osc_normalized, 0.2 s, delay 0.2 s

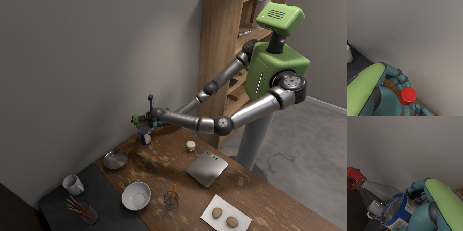R 785 14 117, 58 81 -7, 81 -59 0, 61, tips 15 8 125, 21 84 125, 4 84 126, -12 83 122, -28 83 109. L 794 28 242, 7 -67 -74, -99 -12 1, 28, tips 15 -25 124, 24 -68 125, 6 -68 125, -10 -42 56, -22 -41 51. Camera 621 888 1012, -3 -75 -67, -100 8 -5

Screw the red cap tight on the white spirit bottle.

[0.000, 0.000, 0.000, 0.000, 0.000, 0.000, 0.04, 0.000, 0.000, 0.000, 0.000, 0.000, 0.000, 0.000, 0.000, 0.000, 0.000, 0.000, 0.000, 0.000, 0.000, 0.000, 0.000, 0.000, -0.007, 0.000, 0.000, 0.000, 0.73, 0.000, 0.000, 0.000, 0.000, 0.000, 0.000, 0.000, 0.000, 0.000, 0.000, 0.000, 0.000, 0.000, 0.000, 0.000]
